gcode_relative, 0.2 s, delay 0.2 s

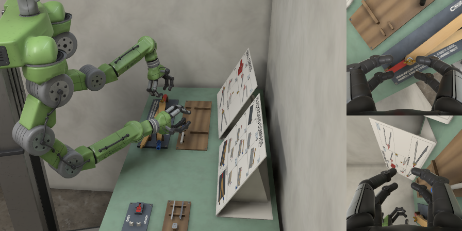R 558 90 120, 90 43 -9, -6 -8 -100, 29, tips 18 -23 147, 18 22 147, -18 22 147, -18 -23 147. L 506 383 88, 24 -10 -97, -78 -61 -14, 40, tips 18 28 130, 18 -28 131, -18 -28 131, -18 28 131. Base. Camera 292 -1435 1035, 12 85 -51, 99 -16 -4

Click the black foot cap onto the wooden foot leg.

T1 G91 G1 X-17.9 Y49.1 Z-7.3 A-15.1 B-7.7 C14.7 S28.8
T2 G91 G1 X1.5 Y-0.9 Z1.2 A-2.9 B0.7 C8.9 S40.6
